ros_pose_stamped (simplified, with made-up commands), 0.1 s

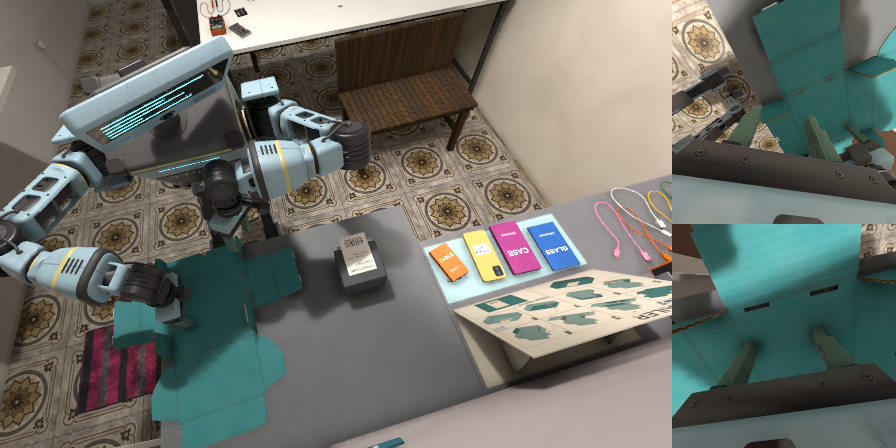R 522 -101 14, 0 1 -100, -100 -3 0, 78. L 412 91 121, 13 -13 -98, 82 -55 18, 60. Base. Camera 856 265 862, -48 10 -87, 28 96 -4
right_pose: {position: {x: 0.5221, y: -0.1010, z: 0.0138}, orientation: {x: -0.716, y: 0.698, z: 0.002, w: 0.002}}
right_gripper: {position: 0.0782}
left_pose: {position: {x: 0.4123, y: 0.0914, z: 0.1209}, orientation: {x: 0.879, y: 0.469, z: 0.028, w: 0.088}}
left_gripper: {position: 0.0602}
base: {forward: 0.0000, left: 0.0000, turn_left: 0.000}

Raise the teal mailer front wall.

right_pose: {position: {x: 0.5214, y: -0.1017, z: 0.0039}, orientation: {x: -0.718, y: 0.696, z: 0.006, w: -0.002}}
right_gripper: {position: 0.0783}
left_pose: {position: {x: 0.3955, y: 0.0512, z: 0.1145}, orientation: {x: 0.802, y: 0.576, z: 0.091, w: 0.127}}
base: {forward: -0.0001, left: -0.0002, turn_left: 0.000}
